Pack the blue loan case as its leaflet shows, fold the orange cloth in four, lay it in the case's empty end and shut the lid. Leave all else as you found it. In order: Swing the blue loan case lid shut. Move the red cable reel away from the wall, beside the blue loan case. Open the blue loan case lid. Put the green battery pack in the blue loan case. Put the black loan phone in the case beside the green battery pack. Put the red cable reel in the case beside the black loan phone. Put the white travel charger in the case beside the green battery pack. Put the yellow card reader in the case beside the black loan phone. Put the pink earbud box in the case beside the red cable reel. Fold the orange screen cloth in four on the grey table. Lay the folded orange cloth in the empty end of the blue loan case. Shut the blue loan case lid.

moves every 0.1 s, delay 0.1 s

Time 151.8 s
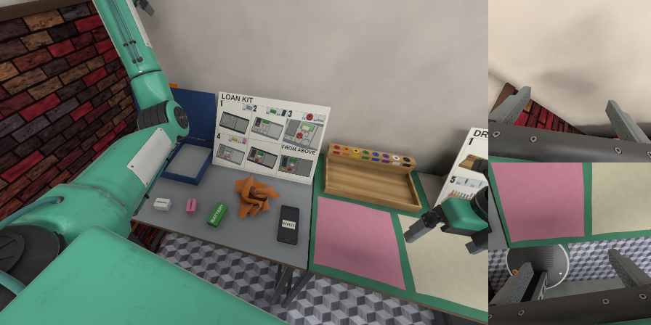C547 R605609293500600500598500481110e660558219 L416527453490544589577560479110e449578357 E524546

L498499499500500499500e478504498
hold
hold
hold
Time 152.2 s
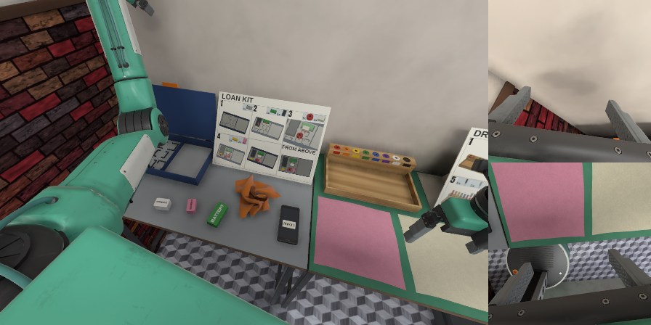C547 R605609293500600500598500481110e661558219 L416527453490544589578559479110e438580356 E524546

hold
L500498498
L502495498501500500500e497499500
L506489498503501500500e491499499
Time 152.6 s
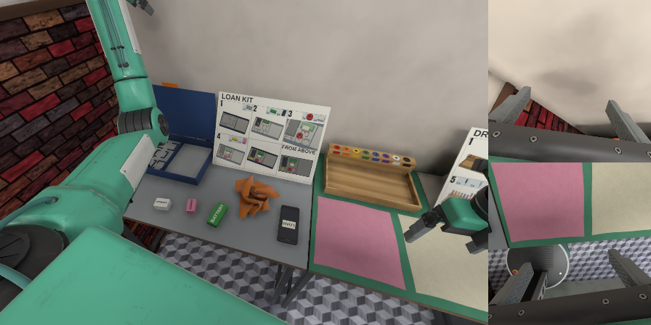C547 R605609293500600500598500481110e661558219 L416526453491544589578559479110e438580356 E524546

L509484498504502499500e485496499
L513481497504503498500e480493499
L517481496503504498500e475491498
L521484496502505497500e469490496
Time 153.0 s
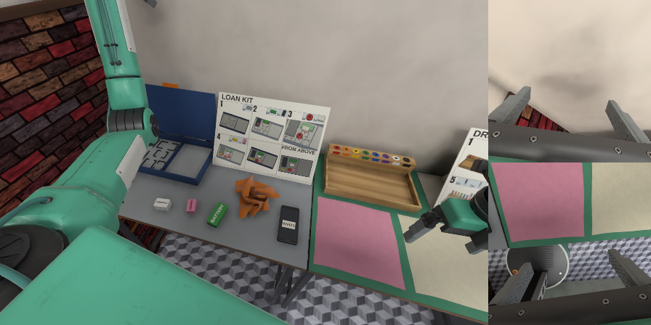C547 R605609293500600500598500481110e660558219 L421520452494540592578559479110e432579355 E524546

L524491496501506496500e465490494
L525501495498506495500e463490492
L524512495495506495500e461488490
L521524494492505494500e459488487
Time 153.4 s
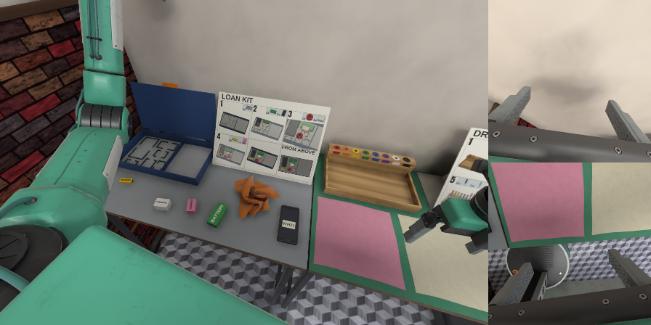C547 R605609293500600500598500481110e661558219 L432519451504542591579554472110e413573352 E524546

L516536492488503493500e459489484
L509547490485501492500e460487483
L501555488482499491500e461489480
L493561485480497490500e463489479
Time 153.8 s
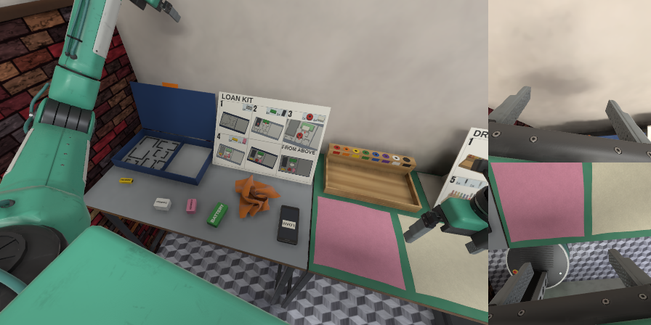C547 R605609293500600500598500481110e661558219 L437535448510556582583540462110e399569346 E524546

L487563482479494490500e467490479
L482560480480492491500e471490480
L481555479481492491500e475492481
L480549479483492492500e479493483
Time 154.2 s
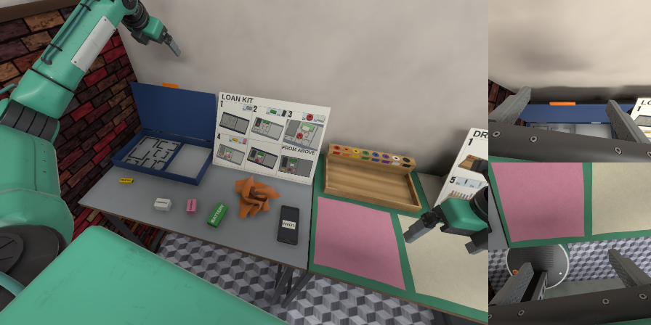C547 R605609293500600500598500481110e661558219 L432562441513576564591517463110e384565337 E524546

L482540480486492494500e484496486
L485530483489493495500e489498490
L490520487492495497500e494497495
L495510493496497498500
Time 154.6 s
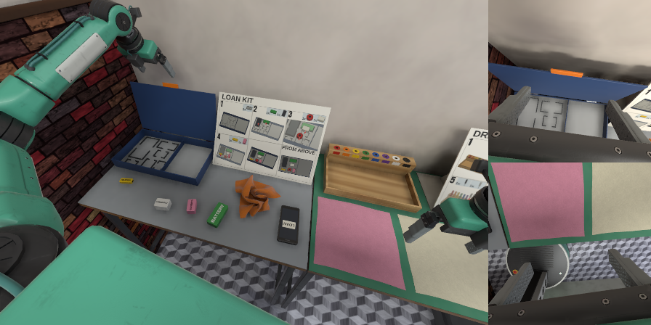C547 R605609294500600500598500481110e661558219 L424579434514586549596501472110e376563329 E524546

hold
hold
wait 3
L501498498
L502497498
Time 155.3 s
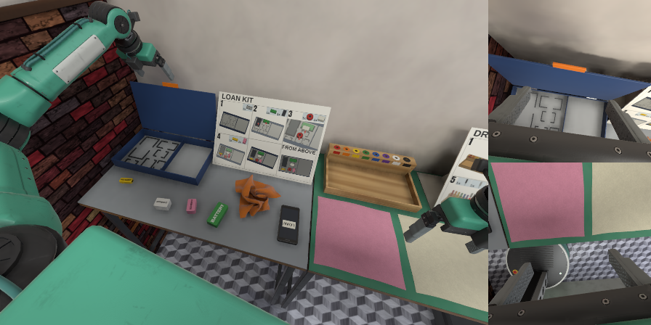C547 R605609294500600500598500481110e661558219 L424580433514586548596500473110e375563329 E524546

hold
hold
hold
L500506507499500500478
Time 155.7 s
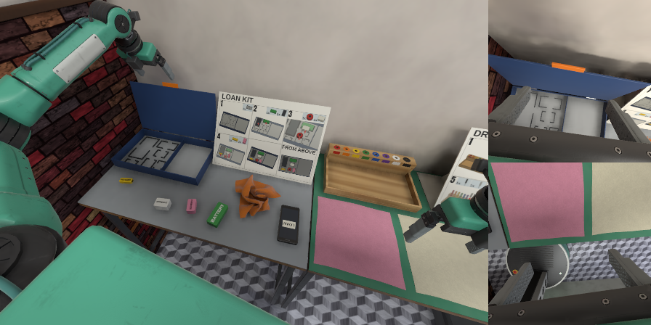C547 R605609294500600500598500481110e661558219 L424579433514586548596500473110e375562329 E524546

L501513515
L503518524
L505520529
L506522528
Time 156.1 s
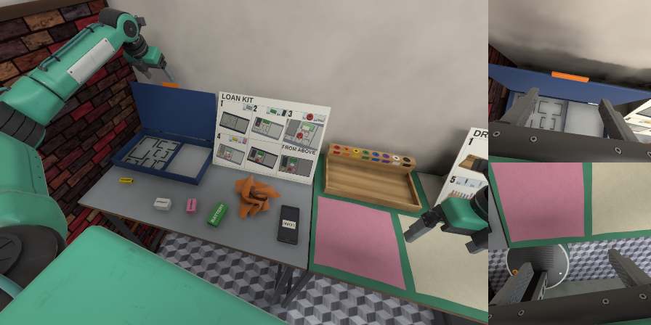C547 R605609294500600500598500481110e661558219 L425585441514587547596499473088e379564333 E524546

L506522522
L504518514501500501500
L503514507
L502507502
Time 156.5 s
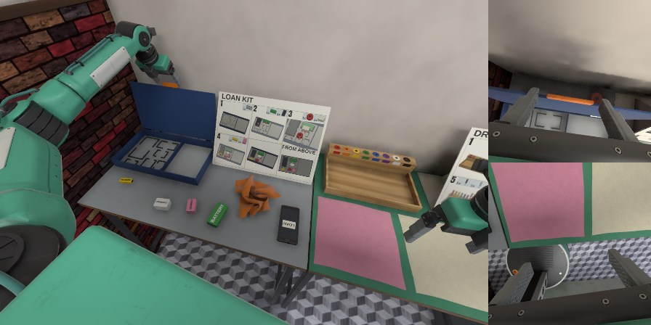C547 R605609293500600500598500481110e661558219 L427595450513587548596500473088e387567338 E524546

L500501500500500500500
hold
hold
L501498498500500500476
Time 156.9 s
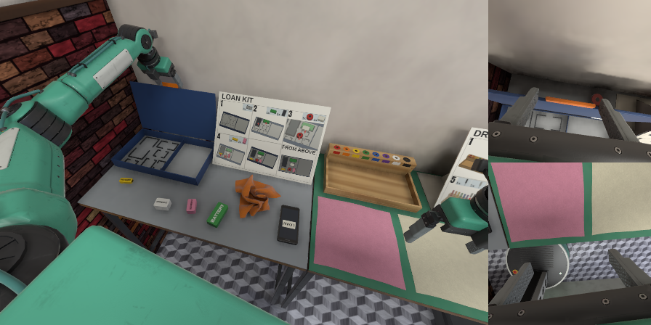C547 R605609293500600500598500481110e661558219 L427596451513587547596500473088e388568339 E524546

hold
hold
hold
L499498497
L497497490500500500492
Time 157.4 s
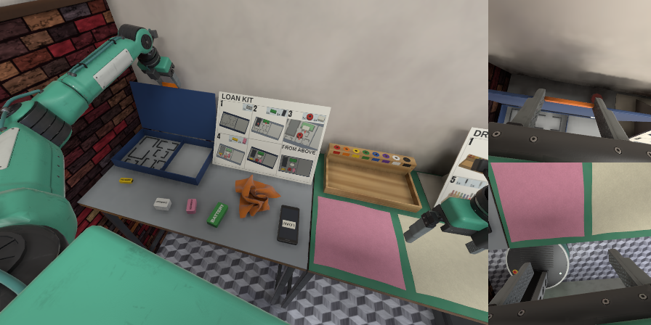C547 R605609293500600500598500481110e661558219 L427596450513587547596500473070e388568339 E524546

L495496481
L491496469
L488497460
L486501453
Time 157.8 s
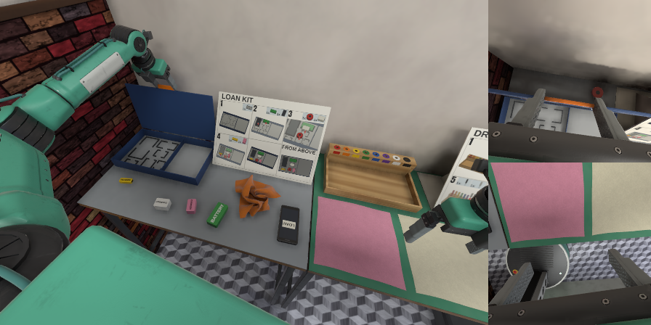C547 R605609293500600500598500481110e661558218 L424595441513587548596500473070e381568334 E524546

L485505450e465489463
L484510449e466485460
L485515451
L485520452
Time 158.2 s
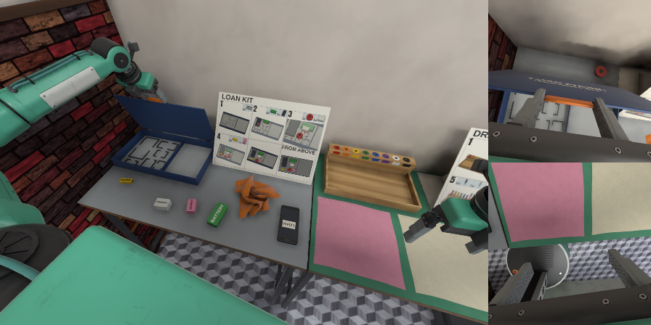C547 R605609294500600500598500481110e661559219 L418599419513587548596500472070e363562313 E524546

L485524454
L486528457
L487532460
L488537463
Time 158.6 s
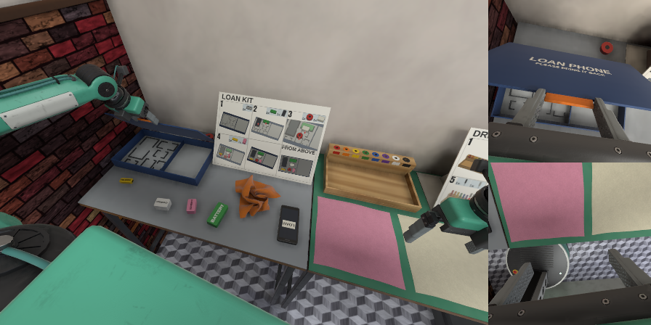C547 R605609294500600500598500481110e661559219 L413612401514587548596500472070e354554298 E524546

L489540466
L490543470
L491545474
L493543480
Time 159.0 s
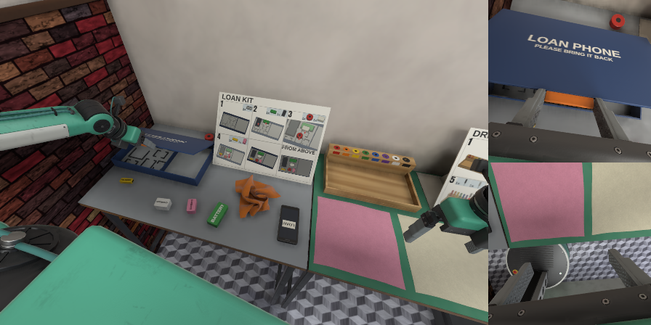C547 R605609294500600500598500481110e661559219 L410627390514587548596500472070e352549292 E524546

L495539485
L496533489
L497527492
L498519495
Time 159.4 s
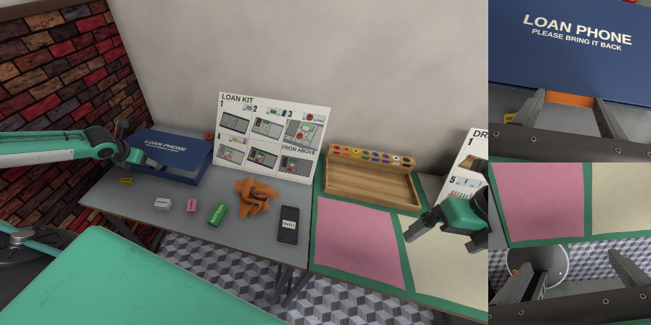C547 R605609294500600500598500481110e661559219 L408643385514587548596500472070e353549293 E524546

L498512496
L498507497
L498505497
hold
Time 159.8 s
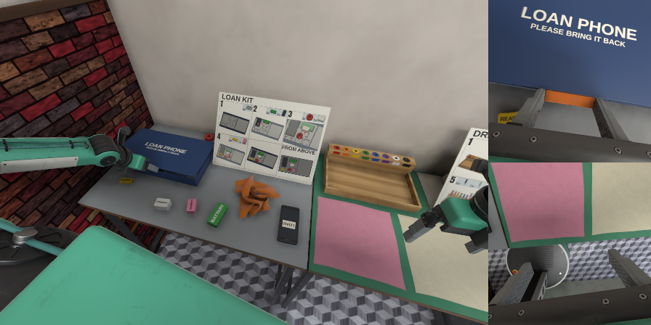C547 R605609294500600500598500481110e661559219 L408648384514587548596500472070e353551294 E524546

hold
hold
L499499498500499501516
hold
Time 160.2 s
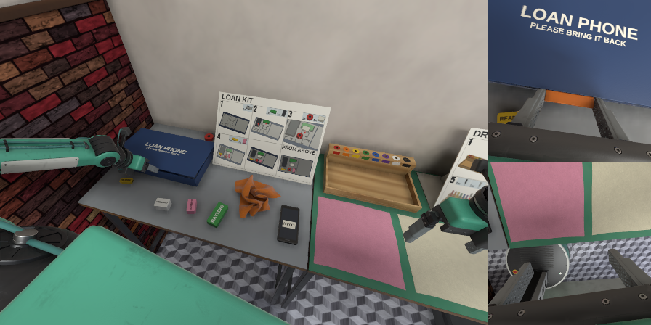C547 R605609294500600500598500481110e661559219 L408649384514587547596500472071e353551295 E524546

hold
hold
L501497499
L500488495
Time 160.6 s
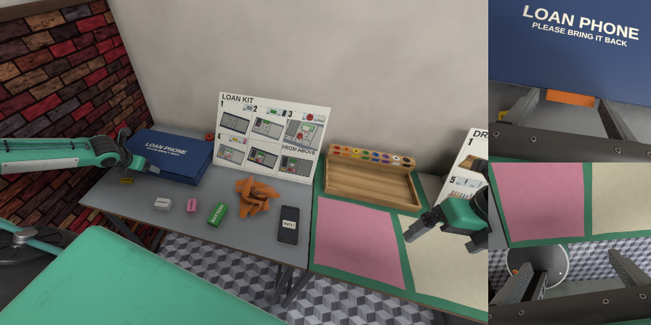C547 R605609294500600500598500481110e661559219 L408649384513587548596500472086e353551295 E524546

L501477492e496493488
L511471500498500500500
L524472514496500501500
L533483527495500502500
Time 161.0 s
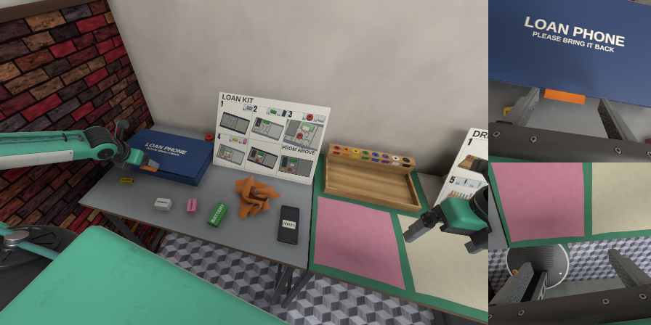C546 R605609294500600500598500481110e661559220 L412638385513588545596500473086e353551295 E524546

L535493537495500502500
L534500541494500501500
L533503541494500501500
L532504541495500502500
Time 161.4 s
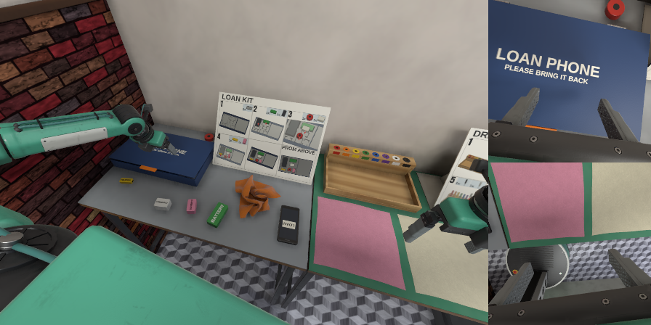C547 R605609294500600500598500481110e661559219 L427638402511592537596500473086e362566312 E524546

L532505541495500502500
L532506541495500502500e542525544
L531506541495500502500e545519542
L531506542495500502500
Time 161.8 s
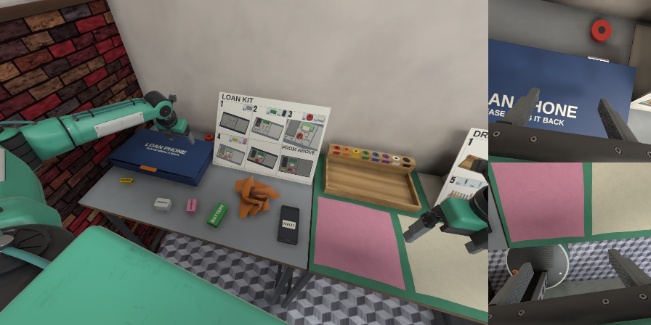C547 R605609294500600500598500481110e661559219 L440641420508595529596500472086e379576330 E524546

L532507541494500502500
L531508538495500502500
L528510535497500502500
L522510528498500501500
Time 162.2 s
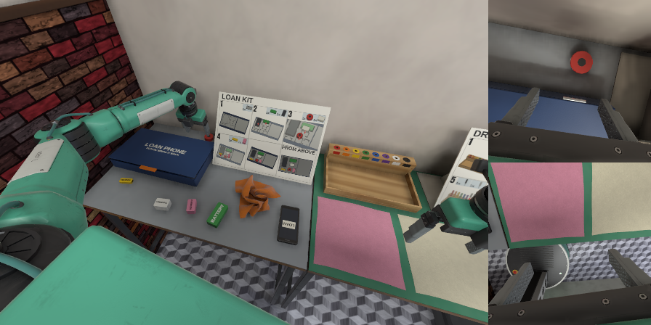C547 R605609293500600500598500481110e660558219 L453645437506598521596500472086e402582345 E524546

L516508520499500501500
L508504511
hold
hold
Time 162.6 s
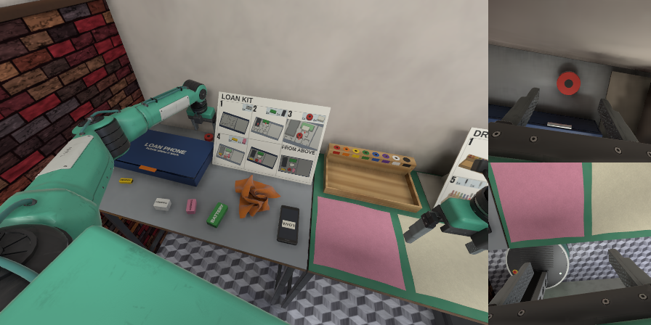C547 R605609293500600500598500481110e660558218 L457647443505598519596500472086e412583349 E524546

hold
L500499499500500500500
L500499499
L500504500500500500476
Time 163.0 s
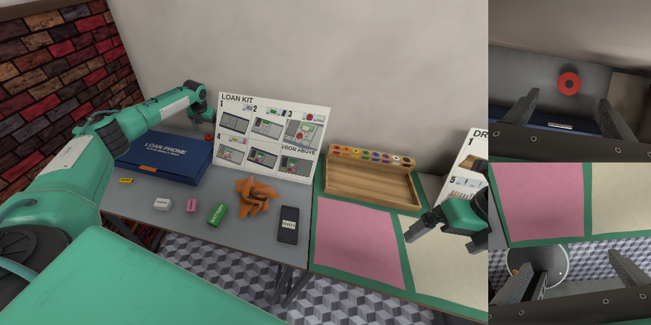C547 R605609293500600500598500481110e660558219 L457648443505598519596500472086e412583349 E524546

L500512503
L501520505
L501524506
L501523505
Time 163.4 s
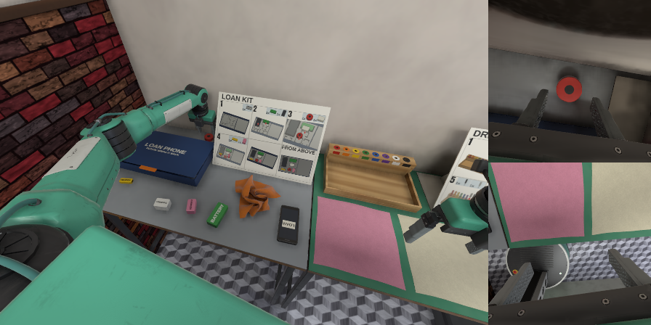C547 R605609293500600500598500481110e660558219 L458655445505598519596500472062e417586350 E524546

L500518503
L500510501
hold
L500500499
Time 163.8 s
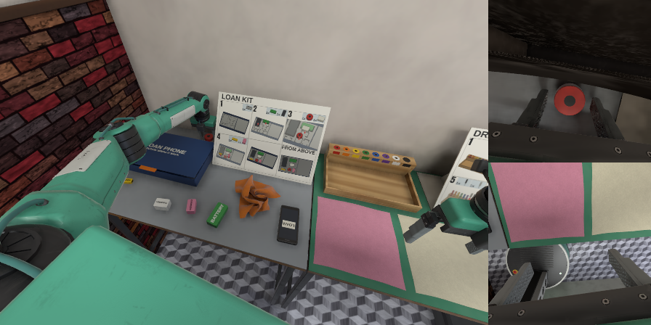C547 R605609293500600500598500481110e660558219 L458661446505598519596500472062e421589350 E524546

Le505497502
hold
hold
hold
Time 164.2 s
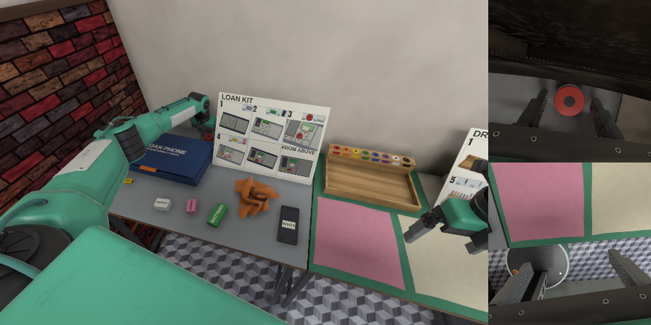C547 R605610293500600500598500481110e660558219 L458661446505598519596500472062e421588351 E524546

L500498499500500500460
L500498499500500500460
L500498499500500500460
L500499498500500500460
L500499498500500500490
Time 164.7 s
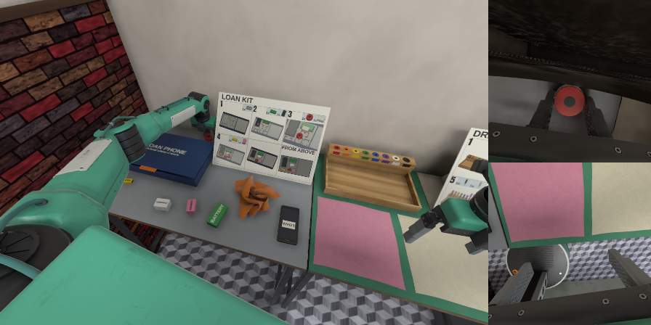C547 R605609293500600500598500481110e660559219 L458661446505598519596500472041e421588351 E524546

L499499499500500500490
L499499499500500500490
hold
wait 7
L499487499
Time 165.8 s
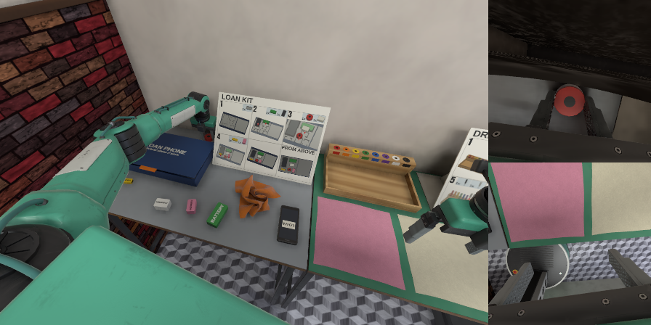C547 R605609293500600500598500481110e660558219 L458661446505598519596500472041e421588351 E524546

L499474499
L500460499
L499455496
L491459487
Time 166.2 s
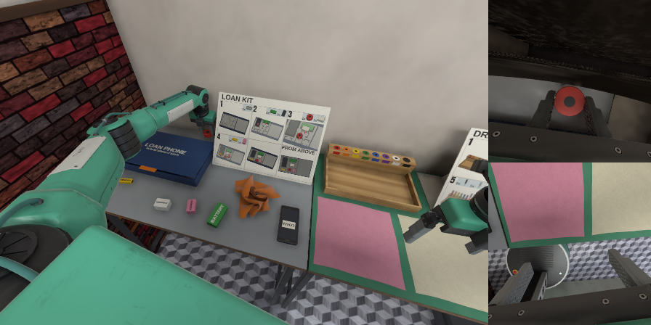C547 R605609293500600500598500481110e660558218 L458649446505598519596501472041e416583351 E524546

L482470475
L475484464e452493480
L471494457e450493476
L469500454e451494472
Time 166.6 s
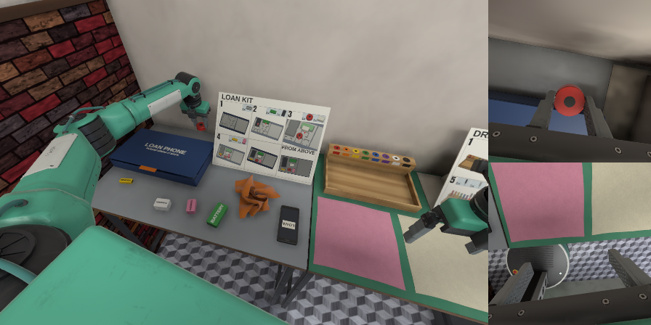C547 R605609293500600500598500481110e661558219 L450638435505598520596501472041e396578343 E524546

L470500455e455493470
L470500455e458491469
L470499455e460488467
L470500454e463487466
